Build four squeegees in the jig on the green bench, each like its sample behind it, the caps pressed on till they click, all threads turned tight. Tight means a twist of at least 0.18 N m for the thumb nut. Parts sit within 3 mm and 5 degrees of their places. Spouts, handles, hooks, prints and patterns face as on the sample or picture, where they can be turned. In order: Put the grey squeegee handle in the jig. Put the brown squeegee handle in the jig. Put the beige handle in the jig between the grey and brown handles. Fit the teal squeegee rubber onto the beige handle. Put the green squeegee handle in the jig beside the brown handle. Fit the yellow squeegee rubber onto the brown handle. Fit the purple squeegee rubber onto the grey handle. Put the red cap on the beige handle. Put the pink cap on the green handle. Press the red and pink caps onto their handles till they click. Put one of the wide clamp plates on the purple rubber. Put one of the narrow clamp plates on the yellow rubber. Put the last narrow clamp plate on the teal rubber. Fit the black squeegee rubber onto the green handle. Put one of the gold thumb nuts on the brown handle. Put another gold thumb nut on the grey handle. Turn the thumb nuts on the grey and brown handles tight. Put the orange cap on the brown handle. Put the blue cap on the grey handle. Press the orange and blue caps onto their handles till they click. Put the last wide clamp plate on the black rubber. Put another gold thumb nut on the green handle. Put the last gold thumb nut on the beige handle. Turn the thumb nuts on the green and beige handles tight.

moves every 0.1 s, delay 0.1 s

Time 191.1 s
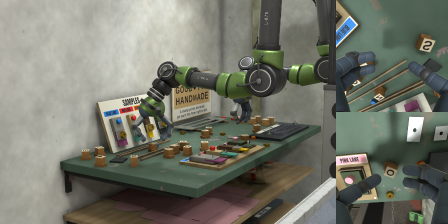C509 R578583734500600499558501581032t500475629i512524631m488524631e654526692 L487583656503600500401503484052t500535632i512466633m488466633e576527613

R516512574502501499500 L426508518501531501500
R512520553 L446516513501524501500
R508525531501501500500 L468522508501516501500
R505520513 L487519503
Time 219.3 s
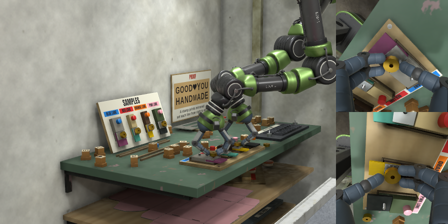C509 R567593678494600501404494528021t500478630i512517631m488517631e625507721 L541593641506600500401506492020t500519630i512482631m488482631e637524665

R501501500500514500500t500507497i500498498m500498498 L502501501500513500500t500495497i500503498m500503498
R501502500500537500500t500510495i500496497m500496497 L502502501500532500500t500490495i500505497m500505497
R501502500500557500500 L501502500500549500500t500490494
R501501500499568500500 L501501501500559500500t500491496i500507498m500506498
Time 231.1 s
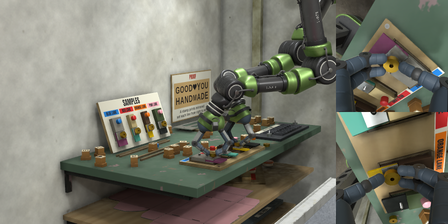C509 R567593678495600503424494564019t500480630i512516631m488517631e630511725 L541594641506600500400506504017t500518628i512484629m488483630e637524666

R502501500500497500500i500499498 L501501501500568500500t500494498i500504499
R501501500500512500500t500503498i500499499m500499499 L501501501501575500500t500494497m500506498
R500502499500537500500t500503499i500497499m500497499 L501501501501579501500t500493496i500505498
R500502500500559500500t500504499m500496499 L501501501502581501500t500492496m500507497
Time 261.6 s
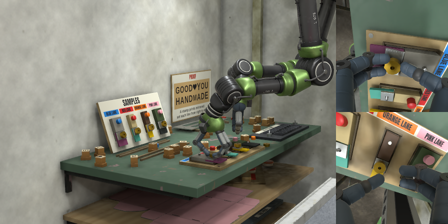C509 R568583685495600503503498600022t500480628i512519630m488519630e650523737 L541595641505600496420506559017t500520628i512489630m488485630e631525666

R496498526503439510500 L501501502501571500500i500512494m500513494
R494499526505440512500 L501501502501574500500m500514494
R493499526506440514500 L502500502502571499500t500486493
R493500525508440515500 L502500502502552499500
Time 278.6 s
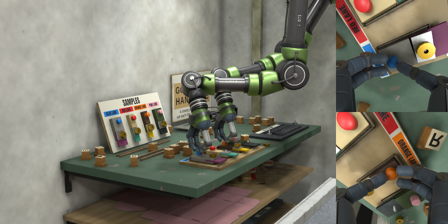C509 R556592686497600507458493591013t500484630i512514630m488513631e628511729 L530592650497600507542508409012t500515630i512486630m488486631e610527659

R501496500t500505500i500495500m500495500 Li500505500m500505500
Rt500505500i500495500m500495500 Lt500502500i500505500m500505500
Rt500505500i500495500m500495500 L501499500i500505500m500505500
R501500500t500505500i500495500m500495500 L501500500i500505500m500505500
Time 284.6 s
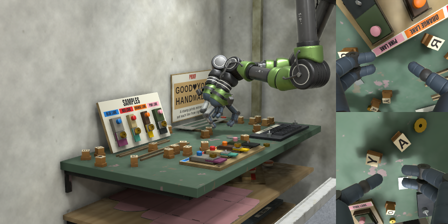C509 R551583762505600504570494571029t500477629i512523631m488522630e646522755 L558582714505600500403504477051t500534631i512467632m488467632e622526647

R497514564500529502500 L537503585502561502500
R498522542500521501500 L536507583502560502500
R500523521501512501500 L530515569503552501500
L520524546502539501500
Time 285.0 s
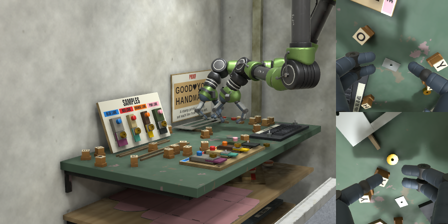C509 R550588782505600501589495545029t500477629i512523631m488522630e645521760 L570584741501600498410502544051t500534631i512467632m488467632e616527653

L511525524502524500500
L505518510
L502509503
R500500499500500500500
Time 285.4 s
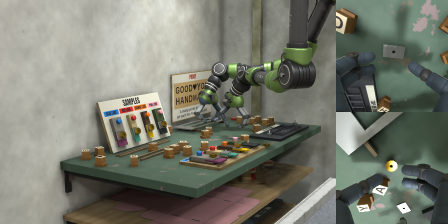C509 R551591783504600502590495543029t500477629i512523631m488522630e645521761 L574591750501600499425501567051t500534631i512467632m488467632e614527657

hold
hold
R501499500
hold
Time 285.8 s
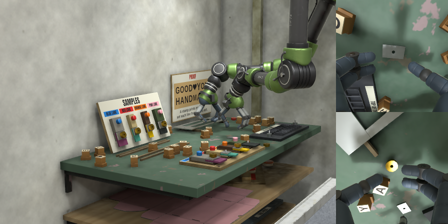C509 R550591783505600502590495543029t500477629i512523631m488522630e644521761 L573591750501600499426501567051t500534631i512467632m488467632e614527657

R501505499 L500505499
R501515499 L500515499501500500500
R501523499 L500524499
R500526500501500500500 L500526499
R501522500 L500522500
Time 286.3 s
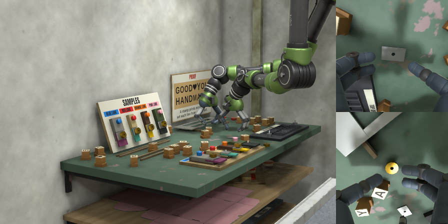C509 R550595783505600502590495543029t500477629i512523631m488522630e643521761 L573595750501600500426501567051t500534631i512467632m488467632e614527658

R501517500 L500516500
R501510499t500504500i500495500m500495500 L501511500t500495498i500505498m500505498
R501506499500500500500 L501507499
Rt500504500i500495500 L501504500
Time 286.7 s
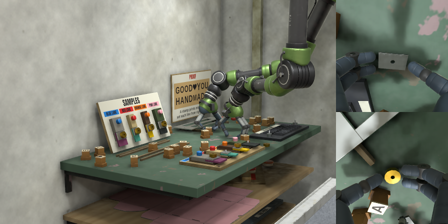C509 R550601783505600503590495543027t500478629i512522631m488522630e642520762 L573602750501600500426501567049t500533631i512467632m488467632e613527659

Rt500504500i500495500m500495500 L501503500t500495500i500505500m500505500
Rt500502500i500495500m500495500 Lt500498500i500505500m500505500
Rt500499500i500501500m500498500 Lt500499500i500501500m500501500
R501495500t500502499i500499499 Lt500498499i500501499m500501499
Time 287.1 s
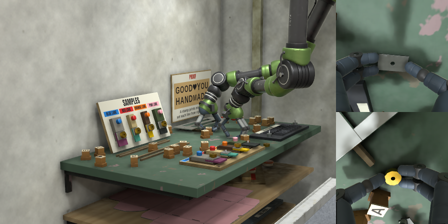C509 R550602783505600502590494543018t500481629i512517631m488516631e641520762 L573602751501600500426500567039t500528629i512473631m488473631e613527659

R501486500t500505497i500497498m500499498 Lt500497499i500501499m500501499
R500473500t500506497m500498498 L501498498t500496499i500503499m500502499
R500458499t500504498 L501491498
R501452499m500497499 L501479498m500503500
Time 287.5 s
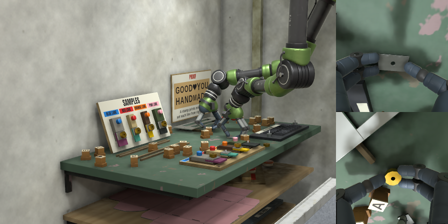C509 R550599783505600502590495543017t500482628i512517631m488517630e643520761 L573602751501600500426500567037t500527628i512473630m488473630e613527659

R502454499 L501464498t500496499
R502466499t500504498i500496498 L502455491500490500500i500503499m500504499
R501480500 L503452478500472500500t500495498i500504499
Rm500496498 L505460462500456500500t500494498i500505499m500505498
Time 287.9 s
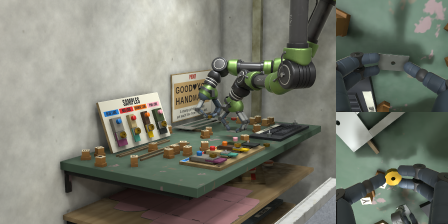C509 R550584783505600503590495543017t500483628i512517631m488516630e645521760 L573593750501600500424501565036t500527629i512473630m488474631e614527657

Rt500504499 L506474449500446500500
Ri500495498 L506487440499443501500
L506495435499441501500
Rt500505498 L506498433499441501500
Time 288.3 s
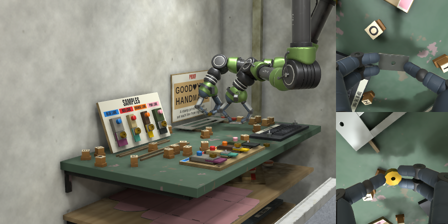C509 R550583783505600502590495543017t500483629i512517630m488516630e645521760 L575583736501600501402501518036t500527629i512474631m488474631e616527649

L507500432499441501500
L507501433499442501500
L507504435499443500500
L506509445498451500500
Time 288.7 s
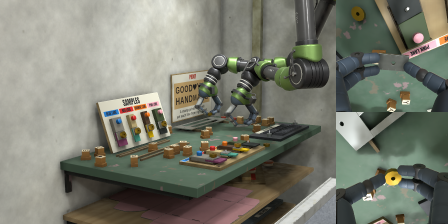C509 R550583783505600502590494543017t500483629i512517631m488516630e645521761 L576583714500600502411501455036t500527629i512474631m488474631e620525640

L505516460498464500500
L504518476498478500500
hold
hold
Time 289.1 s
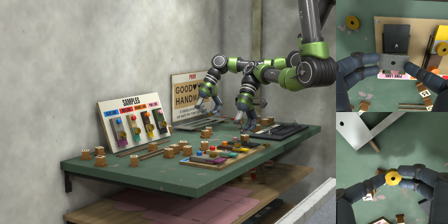C509 R550583783505600502590494543017t500483629i512517631m488516630e645521761 L577587699500600501440500420036t500527629i512474631m488474631e624524635

hold
R501499499 L501500499
hold
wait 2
L505501497500499500500
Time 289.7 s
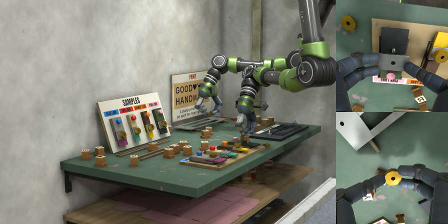C509 R550583783505600502590494543017t500483629i512517631m488516630e645521760 L578588698500600500443500418036t500527629i512474631m488474631e624524635

L508503494
L508506494
L505508496500499500500
L503510499
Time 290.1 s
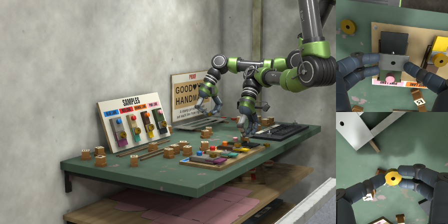C509 R550583783505600502590494543017t500483629i512517631m488516630e645521760 L579589697500600500444500417036t500527629i512474631m488474631e625523634

L502511500
L501511500
L501510500
L501508500
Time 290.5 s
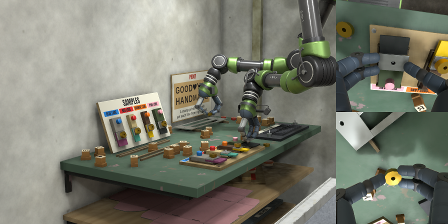C509 R550583783505600502590494543017t500483629i512517631m488516630e645521760 L580593697500600499444500417036t500527629i512474631m488474631e624523634

L501507500
hold
L501503500t500495498i500504499m500504499
L501501499t500498499i500501500m500501500
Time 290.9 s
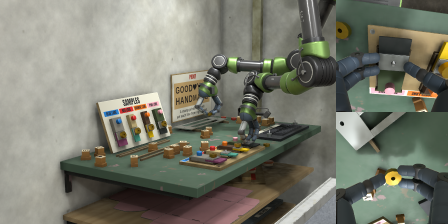C509 R550583783505600502590494543017t500483629i512517631m488516630e645521760 L580595697500600500444500417036t500527629i512474631m488474630e624523634

Lt500501500i500499500m500499501
Lt500502500i500497500m500497501
L501500499500500500500t500504500i500496500m500496501
Li500496500m500495501
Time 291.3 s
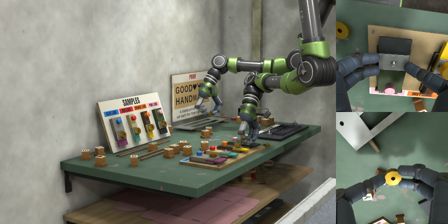C509 R550583783505600502590494543017t500483629i512517631m488516630e645521760 L580595697500600500444500417037t500528629i512473631m488474630e624523634

hold
L501500500m500495501
Lt500501500m500499500
hold
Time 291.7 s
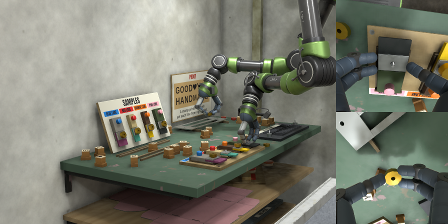C509 R550583783505600502590494543017t500483629i512517631m488516630e645521760 L580596697500600500444500417045t500531629i512469631m488469631e624523634

L501498500
L501491500
L502482501500502500500t500496500i500504500m500504500
L511470506501511499500i500505500m500505500
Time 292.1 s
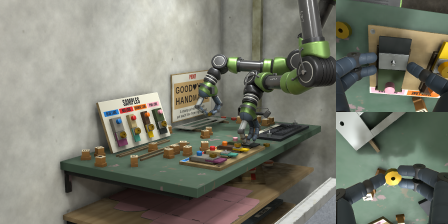C509 R550583783505600502590494543017t500483629i512517631m488516630e645521760 L580594697500600500444500417046t500531629i512469631m488469631e624523634

L524463513502522499500t500495500i500505500m500505500
L544472526503533498500t500495500i500505500m500505500
L557488534503539497500t500499500i500501500m500501500
L552509531502535497500t500497499i500503499m500503499
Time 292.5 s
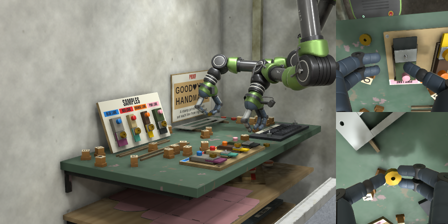C509 R550583783505600502590494543017t500483629i512517631m488516630e645521760 L588585702501600502426502433034t500526629i512475631m488475631e622522630

L536523521502526497500t500499500i500501500m500501500
L519522511501515498500t500497499i500503499m500503499
Lt500499501i500501500m500502500
L504505501t500499500i500501500
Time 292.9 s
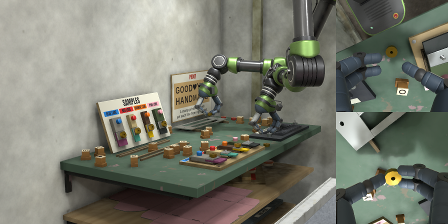C509 R550583783505600502590494543017t500483629i512517631m488516630e645521760 L599590709504600502410505457030t500524628i512477630m488477630e614523630

Lt500501501i500500501m500500501
Lt500500501
hold
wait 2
L501500500
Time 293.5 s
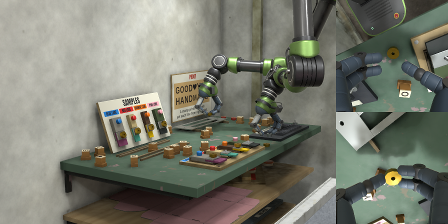C509 R550583783505600502590494543017t500483629i512517631m488516630e645521760 L600591709505600503409505458030t500523630i512477631m488477631e613523630

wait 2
L500511499
L500522499
L500528499
L501526499
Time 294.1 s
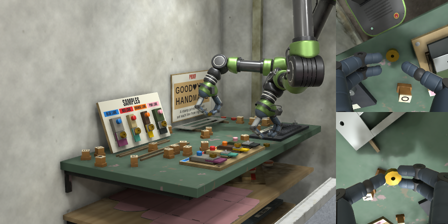C509 R550583783505600502590494543017t500483629i512517631m488516630e645521760 L600595709505600502410505458030t500523630i512477631m488477631e613523630

L501520499
L501514499t500495500i500505500m500505500
L501508500t500494500
L501504500i500505500m500506500
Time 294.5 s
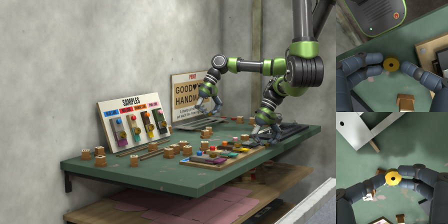C509 R550583783505600502590494543017t500483629i512517631m488516630e645521760 L600602709505600502410505458025t500521630i512479631m488479631e613523631

L501502500t500494500i500505500m500506500
Lt500500499i500501500m500506500
Lt500498499i500502499m500501499
L501500500t500496498i500503498m500502498
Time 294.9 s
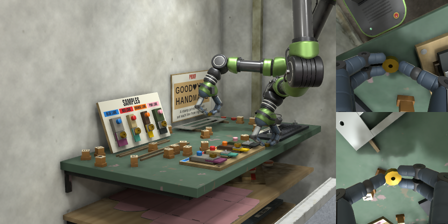C509 R550583783505600502590494543017t500483629i512517631m488516630e645521760 L600602709505600503410505458019t500518630i512482631m488484632e613523632

L501492499t500493496i500505497m500503497
L501481499
L501465499t500494497
L501454500t500495498
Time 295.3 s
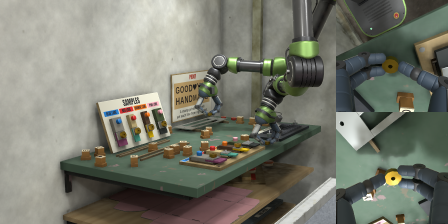C509 R550583783505600502590494543017t500483629i512517631m488516630e645521760 L600599709505600503410505458017t500517628i512482631m488483630e613523631

L501453500i500505498
L501460500m500504498
L501474499t500494498m500505498
hold
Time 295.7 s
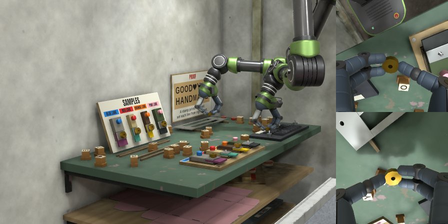C509 R550583783505600502590494543017t500483629i512517631m488516630e645521760 L600585709505600503410506458017t500517629i512482631m488483630e613522629

hold
hold
hold
B500501500
B498507500
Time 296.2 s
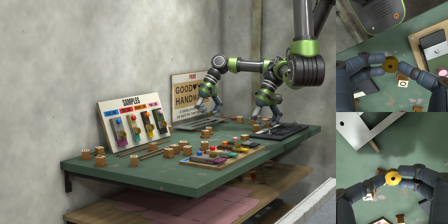C509 R550583783505600502590494543017t500483629i512517631m488516630e645521760 L600583709505600503410505458017t500517629i512482631m488483631e613522629

B495520499
B491534498
Rt500504499i500494497m500495498 B488545498
B486552499
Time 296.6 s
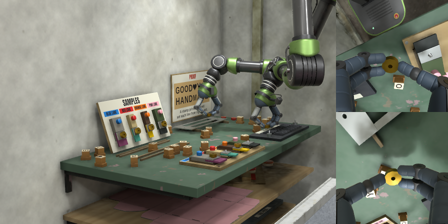C509 R549583777505600502590495542017t500483629i512517631m488516630e642521753 L598583703504600502409505458017t500517629i512482631m488483631e610522621

B486555498
B486554498
B488548498
B490538498
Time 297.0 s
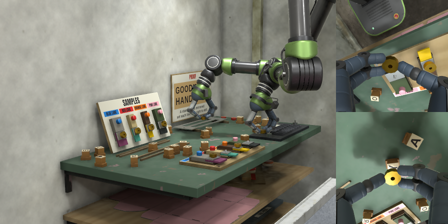C509 R540582753505600503591494542017t500482629i512516630m488516630e634521731 L588583678505600503409506459017t500517629i512482631m488483631e602522599

B493525499
L503499504 B497511500
hold
hold
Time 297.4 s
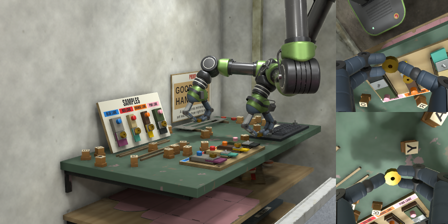C509 R536582742505600503591494542017t500482629i512516630m488516630e630521719 L584583667505600503409506459017t500517629i512482631m488483631e597523588

hold
hold
hold
hold
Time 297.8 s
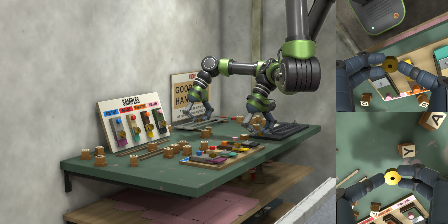C509 R536583744505600502591495542017t500482629i512516630m488516630e630521720 L585583669505600502409505459017t500517629i512482631m488483631e597522588

hold
hold
hold
R510499492500491500500 L494499499500495500500
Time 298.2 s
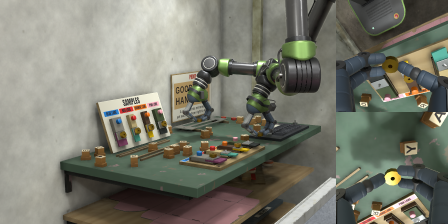C509 R536583743505600503591494542017t500482629i512516630m488516630e630521720 L584583668505600503409506459017t500517629i512482631m488483631e597522588

R521499481500480500500 L485499496500489500500
R536500465500464500500 L471499491500479500500
R548500454500452500500 L460499488500471501500
R556500446500443500500 L449499486500463501500
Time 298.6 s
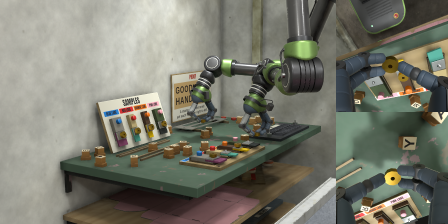C509 R541583738505600503582494557017t500482629i512516630m488516630e634523718 L580583667505600503414506450017t500517629i512482631m488483631e600523589

R561500443499439500500 L443499486500459501500
R562500442499437500500 L442502486499459501500
R562500442499436499500 L446505487499462501500
R562501442499437499500 L460511490499472501500
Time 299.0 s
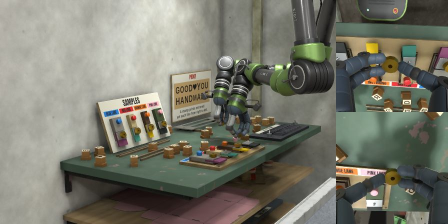C509 R559583720501600506530494595017t500482629i512516630m488516630e647526712 L563583663503600505442506419017t500517629i512482631m488483631e608524597

R559504444499440499500 L476515493500483500500
R548511455499452499500 L489512495500492500500
R534516469499467499500 L497507498
R520515483500482499500 L500502499
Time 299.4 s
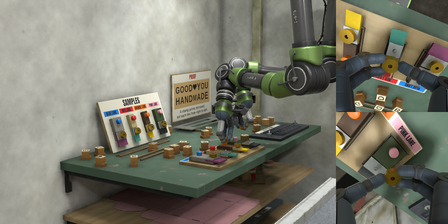C509 R577584702497600505465494593017t500482629i512516630m488516630e659527708 L552587661502600505464506407017t500517629i512482631m488483631e608526604

hold
R504503498500497499500
hold
hold
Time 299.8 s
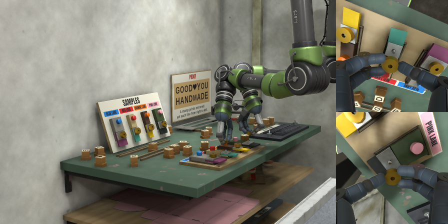C509 R582588698497600505450494587017t500482629i512516630m488516630e661527708 L552588661502600505465505406017t500517629i512482631m488483631e607526605

hold
hold
Rt500505497i500496498m500496498
hold
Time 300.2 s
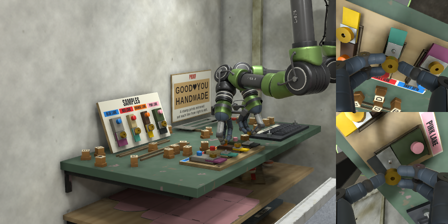C509 R582588698498600505450495586017t500482629i512516630m488516630e661527708 L552588661502600505465505406017t500517629i512482631m488483631e607526605

L501499499
hold
hold
R496503495500493501500t500507497i500493497m500494497 L505503497500493501500t500492496i500508496m500507496
R492506492500487501500t500508496i500493496m500493496 L508506495499488501500
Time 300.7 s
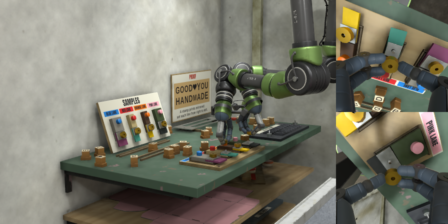C509 R582588698498600505450495586017t500483629i512516631m488516630e661527708 L552588661502600505465505406017t500517629i512482631m488483631e608526605

R492509492500488500500i500492496 L508510495499488500500i500509496m500508496
R495510495 L505510496500493500500t500492496
R499511498500497500500 L502510498
R500510500 L501509499
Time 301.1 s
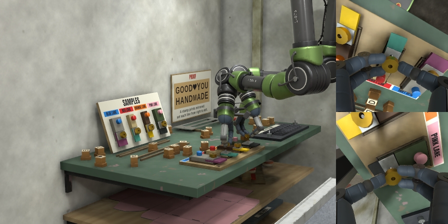C509 R580590696497600504441495580016t500483628i512516631m488516630e657527708 L554590659501600505476505403017t500516629i512482631m488484630e608526604

R501509500 L501509500
R501507500500503500500 L501507500500503500500
R501505500500521500500 L501505501500521500500
R501503499500541500500 L501502501500541500500
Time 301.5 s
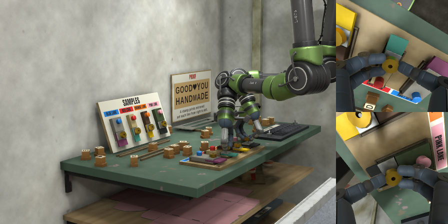C509 R579593696497600504440494580016t500483628i512516630m488516630e656527708 L554593659501600505476505403017t500516629i512482631m488484630e608526604

R500501499500557501500 L501500501500557500500
R500500499499564500500 L501500501500564500500
R500500500499567500500 L500500500499567500500
R500500500498568500500 L500500500499568501500
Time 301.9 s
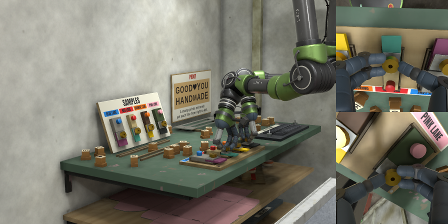C509 R579594696499600506488493599016t500482629i512516630m488516629e663527708 L554594660504600504431506428016t500516629i512483630m488484630e610524599

R500500500499568501500 L500500500500568501500
R500500500499568501500 L501500500500567501500
R500500500499564502500 L501499500500564501500
R500500500499561502500i500494497m500493497 L501499500501560501500i500508496m500507497
